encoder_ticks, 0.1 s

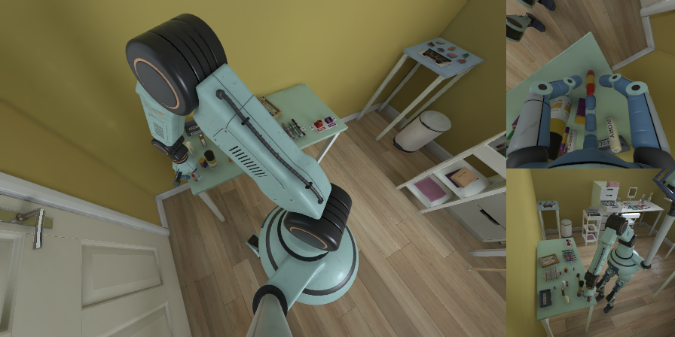R joints -15 38 108 -4 27 9, 446 127 55, 0 0 -100, 98 17 0, 31, tips 0 -24 146, 20 12 147, -20 12 146. Torso joints 291. Base. Camera 18 165 744, 34 -33 -88, -70 -72 0
1874,2485,3274,1997,2359,2152,31,0,-24,146,20,12,147,-20,12,146,291,0,0,2048

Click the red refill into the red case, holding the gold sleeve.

1874,2498,3273,1995,2345,2155,32,0,-24,146,20,12,147,-20,12,146,291,0,0,2048
